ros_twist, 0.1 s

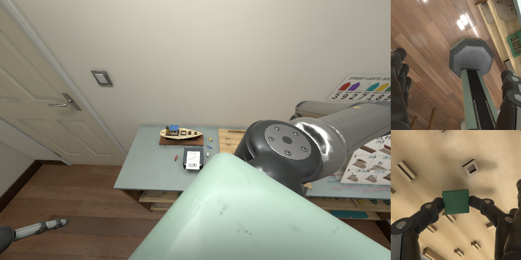R -12 -755 64, -1 4 -100, -12 99 4, 30, tips 0 -24 145, 23 86 141, 0 24 146, -23 86 141. L 431 222 303, 0 0 -100, 0 -100 0, 126, tips 0 76 145, 23 -74 147, 0 -74 147, -23 -74 147. Base. Head -51 49. Camera 101 -63 767, 42 -51 -75, -78 -63 0

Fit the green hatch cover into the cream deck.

right_twist: {linear: {x: 0.157, y: 0.087, z: 0.077}, angular: {x: -0.02, y: 0.04, z: 0.14}}
right_gripper: {position: 0.016}
right_thumb: {thumb_x: 0.000, thumb_y: 0.000, thumb_z: 0.000}
right_index: {index_x: 0.000, index_y: -0.019, index_z: 0.000}
right_middle: {middle_x: 0.000, middle_y: 0.000, middle_z: 0.000}
right_ring: {ring_x: 0.000, ring_y: -0.027, ring_z: 0.018}
left_twist: {linear: {x: 0.000, y: 0.000, z: 0.000}, angular: {x: 0.00, y: 0.00, z: 0.00}}
left_gripper: {position: 0.126}
left_thumb: {thumb_x: 0.000, thumb_y: 0.000, thumb_z: 0.000}
left_index: {index_x: 0.000, index_y: 0.000, index_z: 0.000}
left_middle: {middle_x: 0.000, middle_y: 0.000, middle_z: 0.000}
left_ring: {ring_x: 0.000, ring_y: 0.000, ring_z: 0.000}
cmd_vel: {linear: {x: 0.000, y: 0.000}, angular: {z: 0.00}}
head: {pan: 0.00, tilt: 0.00}
